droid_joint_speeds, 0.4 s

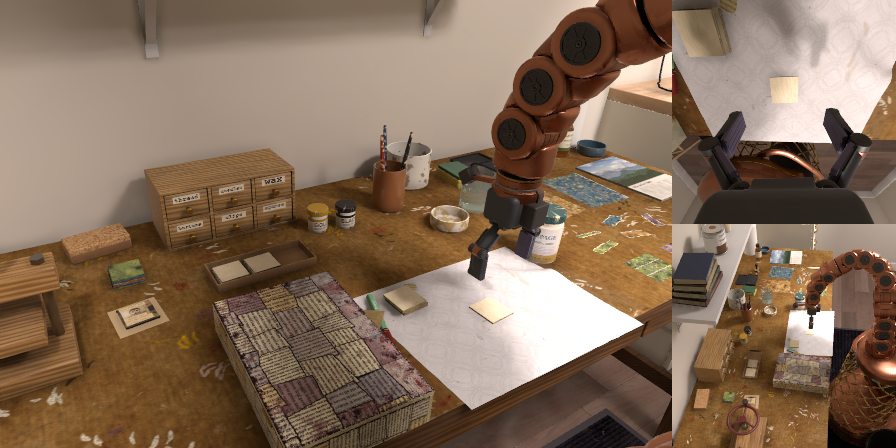R joints 54 4 16 29 -38 18 4, 243 -358 838, 1 -1 -100, -65 -76 0, 96. Torso joints 457. Camera 323 357 1273, 22 -85 -48, -97 -26 2

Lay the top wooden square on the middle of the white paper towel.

[-0.12, -0.06, 0.04, -0.07, 0.06, 0.14, -0.07, 0.00, 0.000]
